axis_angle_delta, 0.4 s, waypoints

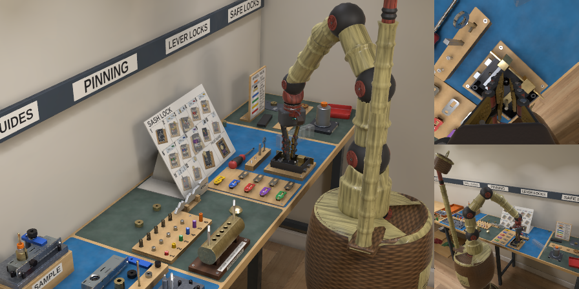R 400 -288 59, 0 0 -100, -70 -71 0, 12. Base. Camera -401 1773 1137, 43 -79 -43, -88 -47 0

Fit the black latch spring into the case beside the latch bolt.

position: 0.0 0.1 -1.2; rotation: 0.71 0.70 -0.02 0.1; gripper: 0.9
base: 0.0 0.0 0.0
